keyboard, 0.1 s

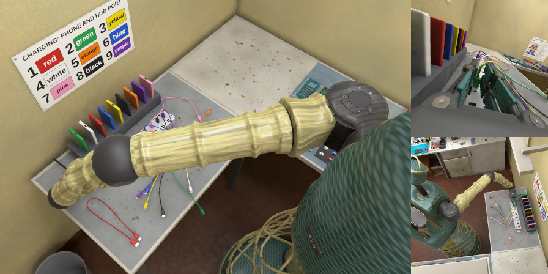R -265 1039 573, 63 4 78, 78 0 -63, 15. Camera 1117, 6 84 53, 100 -7 0

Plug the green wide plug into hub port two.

> f2 w1 x3
